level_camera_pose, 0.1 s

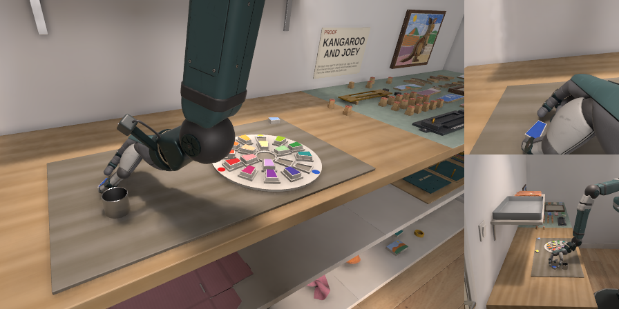R -214 289 426, -72 67 -16, -24 -3 97, 23, tips 15 21 124, 15 73 125, 6 44 74. Base. Camera 318, 2 48 88, 100 -4 0
R447572356428567484476497597023t500500500i500500500m500500500 B500500500

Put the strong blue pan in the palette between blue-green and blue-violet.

R447574356428567484476497597015t500506500i500496500
